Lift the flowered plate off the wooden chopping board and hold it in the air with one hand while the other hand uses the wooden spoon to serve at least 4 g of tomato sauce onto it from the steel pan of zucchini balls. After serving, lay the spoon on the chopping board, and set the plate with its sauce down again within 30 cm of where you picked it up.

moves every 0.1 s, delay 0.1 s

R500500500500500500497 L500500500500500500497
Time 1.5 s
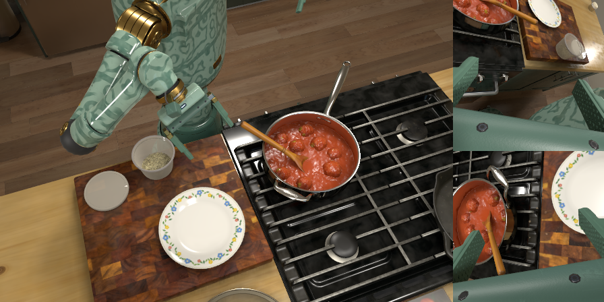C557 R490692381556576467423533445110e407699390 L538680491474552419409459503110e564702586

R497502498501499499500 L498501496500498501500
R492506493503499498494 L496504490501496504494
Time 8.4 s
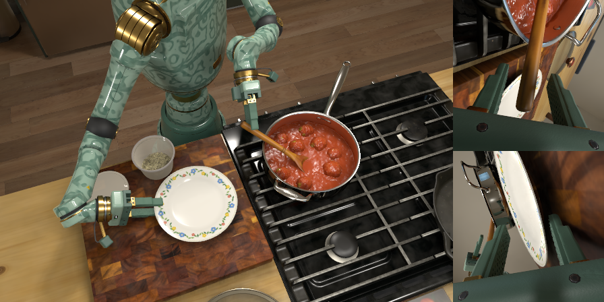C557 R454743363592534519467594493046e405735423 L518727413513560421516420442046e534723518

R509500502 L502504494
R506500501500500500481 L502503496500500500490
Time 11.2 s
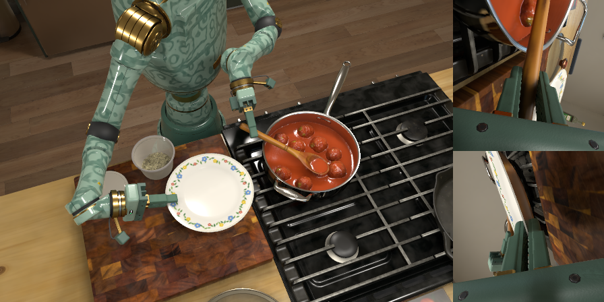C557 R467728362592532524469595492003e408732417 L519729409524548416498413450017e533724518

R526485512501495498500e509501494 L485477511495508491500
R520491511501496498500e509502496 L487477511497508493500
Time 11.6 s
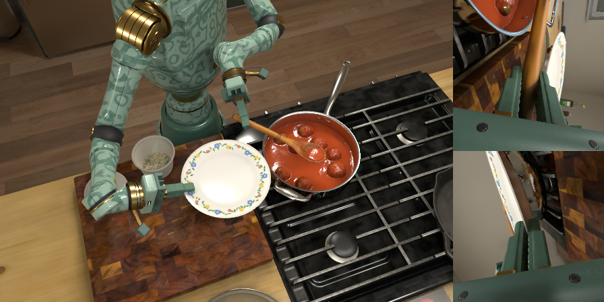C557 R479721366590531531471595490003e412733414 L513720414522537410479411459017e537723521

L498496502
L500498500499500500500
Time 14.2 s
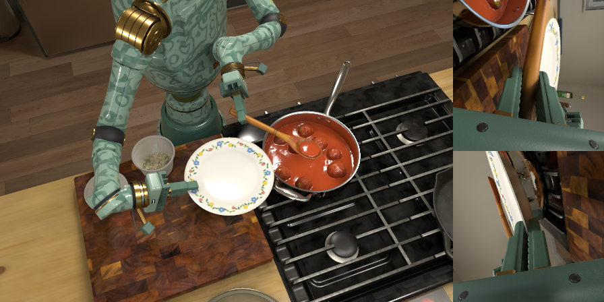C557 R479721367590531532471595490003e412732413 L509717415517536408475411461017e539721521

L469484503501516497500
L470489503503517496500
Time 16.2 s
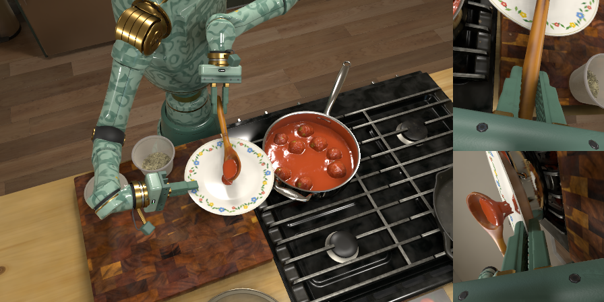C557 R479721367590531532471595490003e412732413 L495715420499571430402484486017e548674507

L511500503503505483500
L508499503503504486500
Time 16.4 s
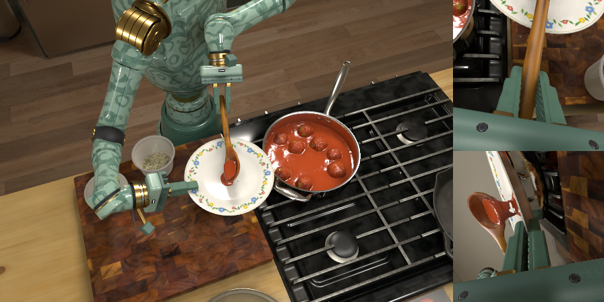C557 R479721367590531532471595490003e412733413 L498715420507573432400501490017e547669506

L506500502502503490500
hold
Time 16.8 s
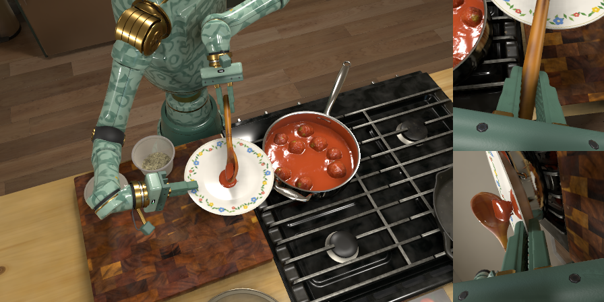C557 R479721367590531532471595490003e412733413 L500716421513573433401513494017e546667505

hold
hold
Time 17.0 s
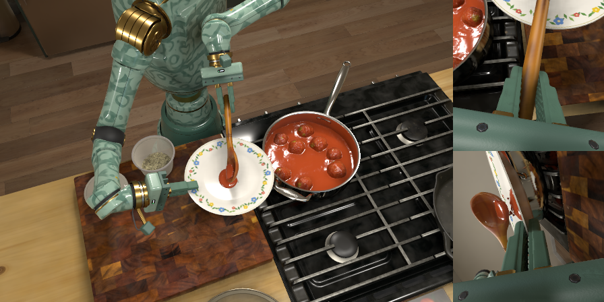C557 R479721367590531532471595490003e412733413 L500715421513573433401513494017e546667505

hold
hold
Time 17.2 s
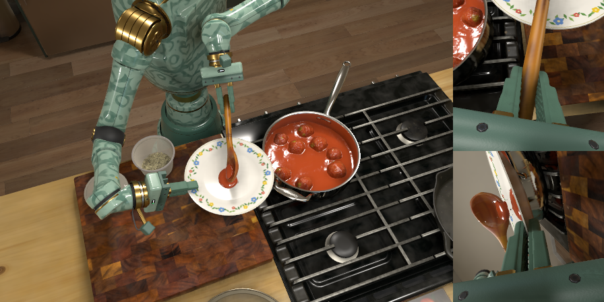C557 R479721367590531532471595490003e412733413 L500715421513573433401513494017e546667505

hold
hold
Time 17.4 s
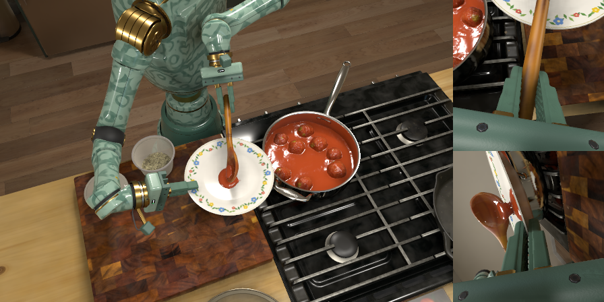C557 R479721367590531532471595490003e412733413 L500715421513573433401513494017e546667505

hold
hold
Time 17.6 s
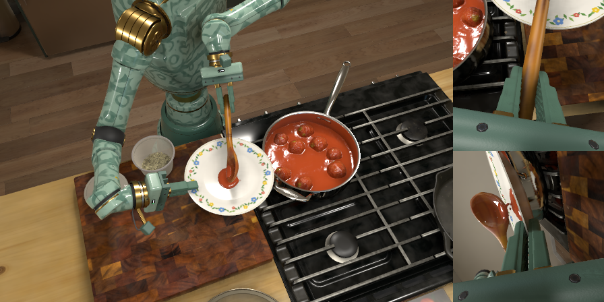C557 R479721367590531532471595490003e412733413 L500715421513573433401513494017e546667505

hold
hold
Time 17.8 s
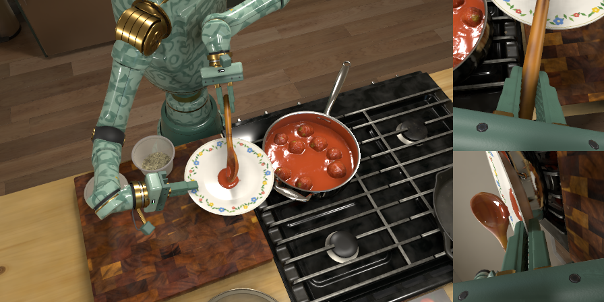C557 R479721367590531532471595490003e412733413 L500715421513573433401513494017e546667505

L499499501500500499500
hold
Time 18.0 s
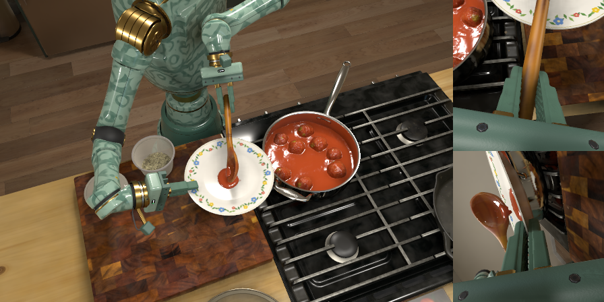C557 R479721367590531532471595490003e412733413 L500715421513573433401513494017e546667505

hold
hold
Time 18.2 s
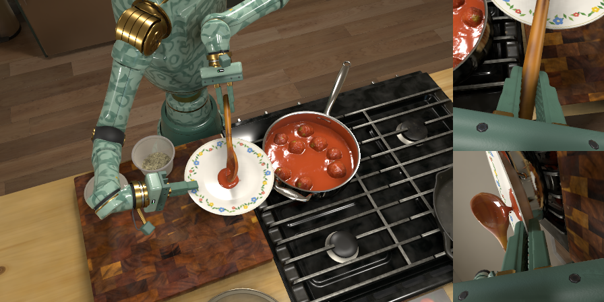C557 R479721367590531532471595490003e412733413 L500715421514573433401513494017e546667505

hold
hold
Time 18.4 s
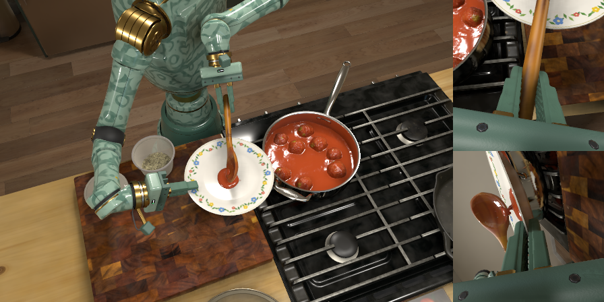C557 R479721367590531532471595490003e412733413 L500715421514573433401513494017e546667505

hold
hold
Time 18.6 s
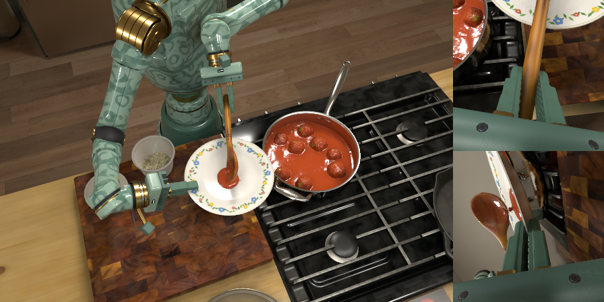C557 R479721367590531532471595490003e412733413 L500715421514573433401513494017e546667505

hold
hold
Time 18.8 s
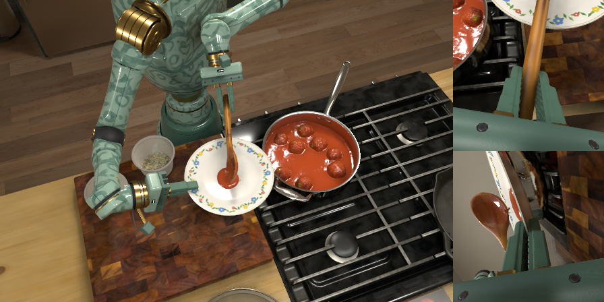C557 R479721367590531532471595490003e412733413 L500715421514573433401513494017e546667505

hold
hold
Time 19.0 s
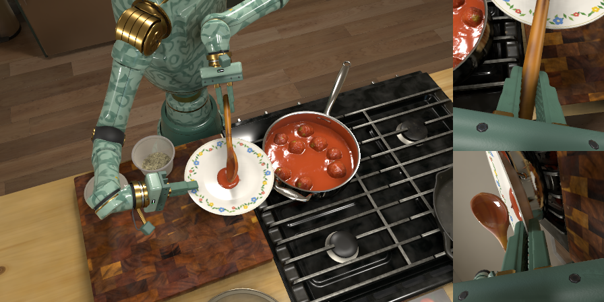C557 R479721367590531532471595490003e412733413 L500715421514573433401513494017e546667505

hold
L499498500499500504500
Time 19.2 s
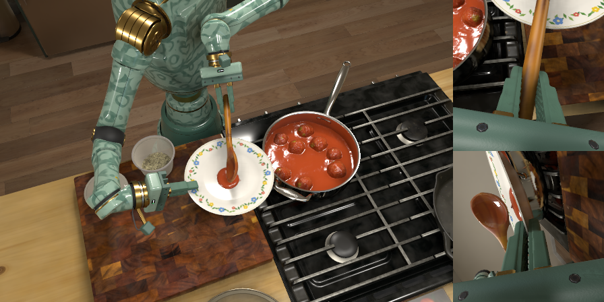C557 R479721367590531532471595490003e412733413 L500715421514573433401513494017e546667505

L498497501499499508500
L497496501499499513500
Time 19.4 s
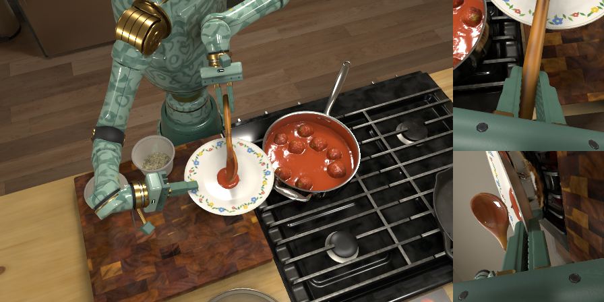C557 R479721367590531532471595490003e412733413 L499715421511574433401509494017e547668506

L495496501499499516500
R498499500500501498500 L495496500499498517500
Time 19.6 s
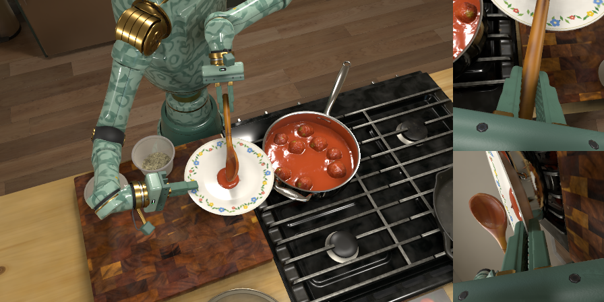C557 R479721367590531532471595490003e412733413 L499714421503574433400499493017e549671508

R496500500 L495496500499498518500
R494501499501502498500 L495496499499498518500
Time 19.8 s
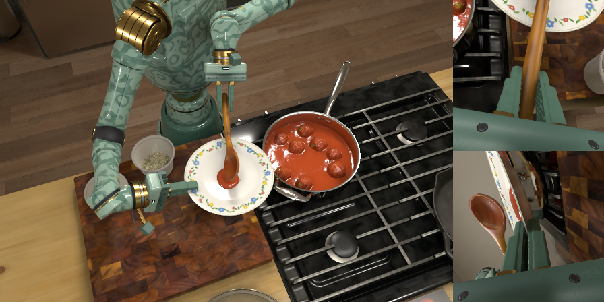C557 R479721367590531531471595490003e412733413 L498714421497574433401489492017e550672509

R491502497501504499500 L494498499499498517500
R482506494500507499500 L494503496499497516500
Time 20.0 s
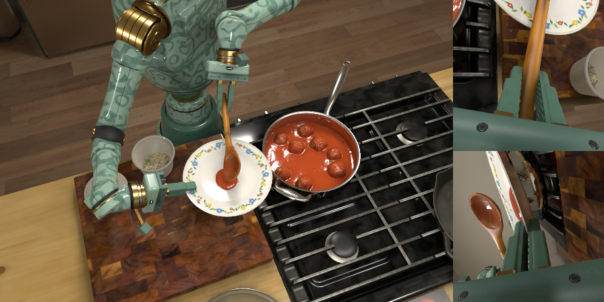C557 R477722366591530529471595491003e411733415 L497713420486572432405472490017e553678511

R473509491500509498500 L494508494499496515500
R468511488501511498500 L494510493499496514500
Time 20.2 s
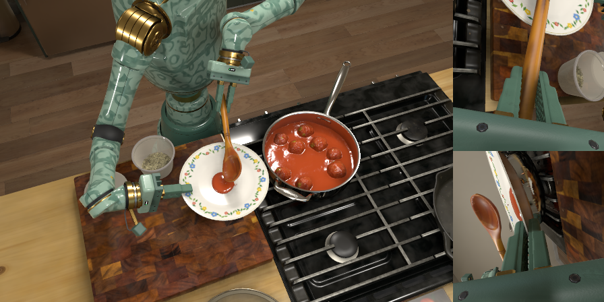C557 R474723365592531525470595492003e410734416 L496714420481570432408463489017e553680512

R466513487501512499500 L495512492499496514500
R464514487500513499500 L496515492500496513500
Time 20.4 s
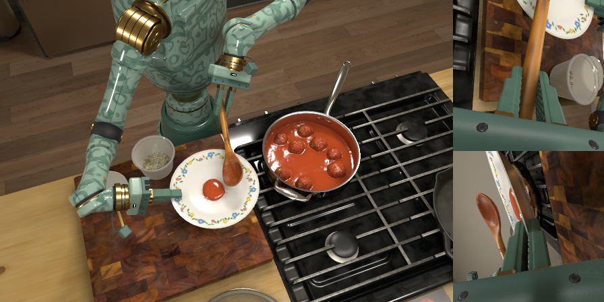C557 R467726362594530517470595495003e409735420 L494716418475568431413453486017e552685512

R465513487500513499500 L496517492500496512500
R469512489500511498500 L496521492499497510500
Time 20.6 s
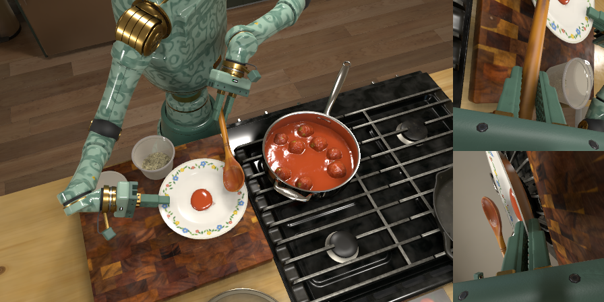C557 R457731358595531505469595499003e407736424 L494721415470564430420443482017e551693513

R474511491500509498500 L497525494499498507500
R480509493500507499500 L498529495500498505500
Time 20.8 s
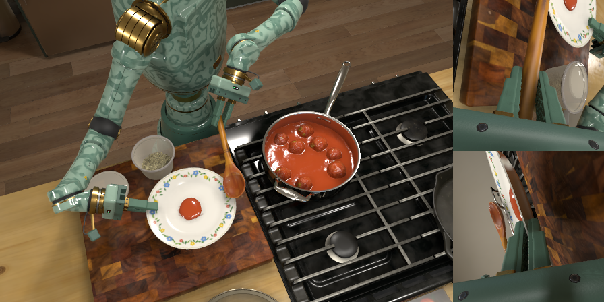C557 R451733356595530497470595501003e406737426 L493726413466562429424437481017e549698513

R484508494500506499500e504503503 L499531496500498504500
R488506496500504498500e505503502 L499531497
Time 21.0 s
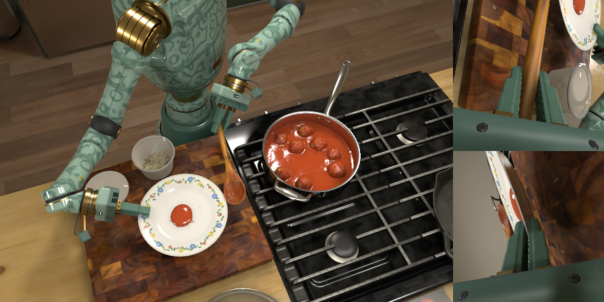C557 R447735354595531493469595502003e406737427 L492731413466561429426435480017e548700513

R492504497500503498500 L500531498500499500500
R496502498 L500525499
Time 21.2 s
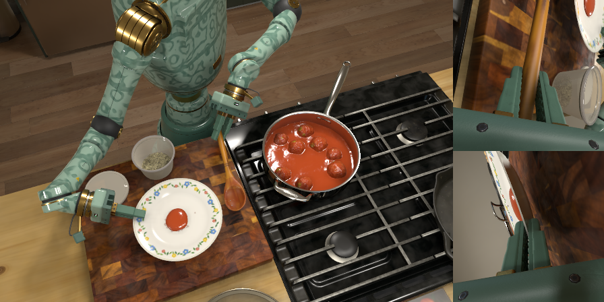C557 R444737353595531490470595504003e407738427 L492740411465560428428434479017e545707514

R497501499500501499500 L500518500
L500510500e495508502
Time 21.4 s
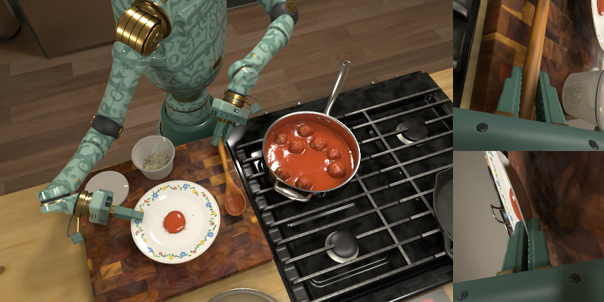C557 R443738353594531489470595504003e407738427 L492745411466561428428434479017e545708514

R500498501499500498500 L500506501500500500510
L501503501501499500504
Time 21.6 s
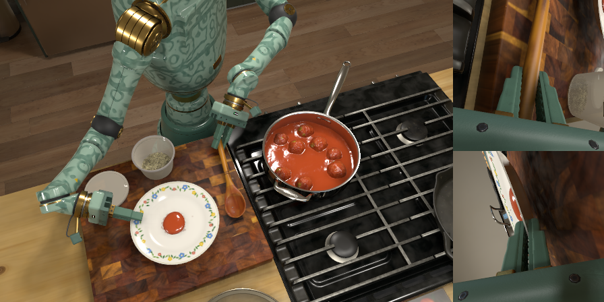C557 R443738352594531488469595505003e407738427 L492747411466560428428434479017e543710515

L504505502502499499509
L504504502
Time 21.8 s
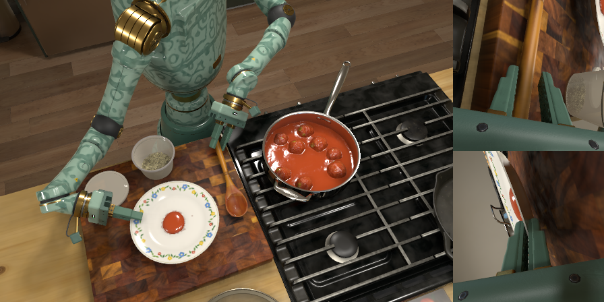C557 R443738353594531488470595504003e408738427 L492747411466560428428434479019e543710515

R500498501500500499500 L503501502502500499518
R500500501500501501500 L509501507502499499500
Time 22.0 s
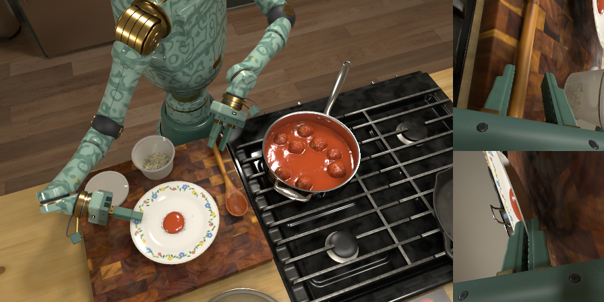C557 R443739352594531488470595504003e407738427 L490745411464559428428433480037e543710514

R502503500500501503500 L512498512502499499504
R503504501500500503500 L512493515
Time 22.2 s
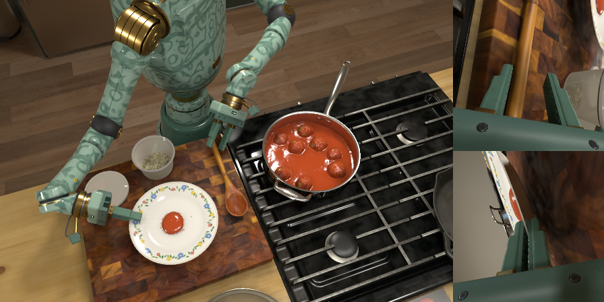C557 R442739352593533487467594505003e407738427 L492745412465560428428433480040e545709516

R501504502500499502500 L508488515501500499503
R499506501 L505484514
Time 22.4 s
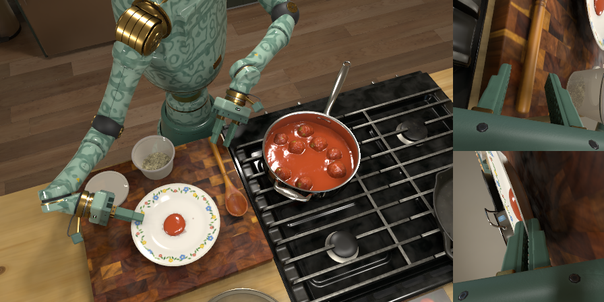C557 R444740352593536488465593505003e408738427 L494744414466560428428434479041e547709518

R499507500 L505483513
R500505501 L505486511
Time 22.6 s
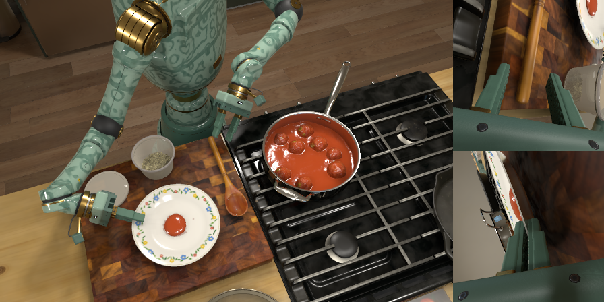C557 R443742352592537488463593505003e408738427 L496740418466561428428434479044e551706521

R500502501 L504490508
R500501501 L502494505
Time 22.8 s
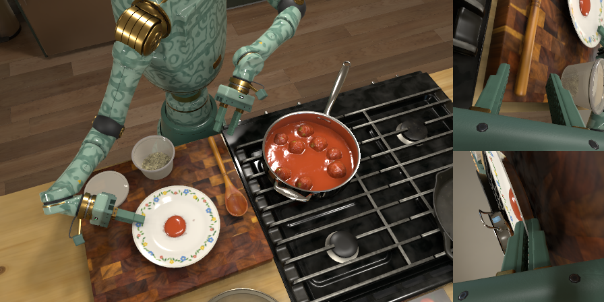C557 R443744353592537488463593505003e408739428 L497737420466561428428434479044e552705522

hold
hold
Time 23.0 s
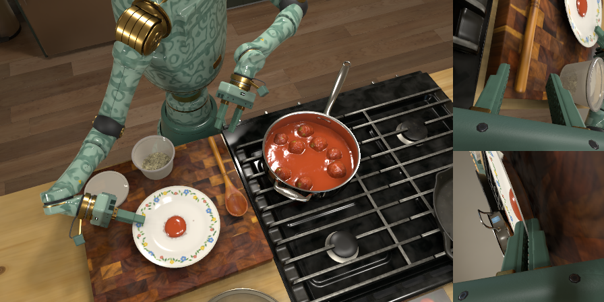C557 R443744353592537488463593505003e408739428 L497736421466561428428434479044e553705522

hold
hold
